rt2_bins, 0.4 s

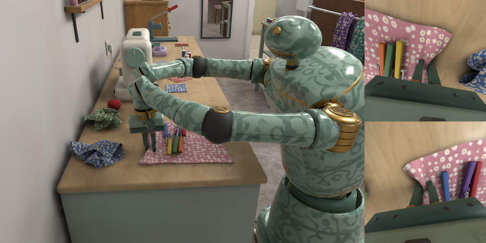R 666 -113 146, -8 1 -100, -100 1 8, 15. L 670 37 146, -7 0 -100, 100 -3 -7, 13. Base. Camera 622 902 686, -6 -89 -46, -100 7 0

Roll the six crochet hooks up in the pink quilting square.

0 128 128 128 128 128 128 234 129 128 128 129 128 128 239 128 128 128
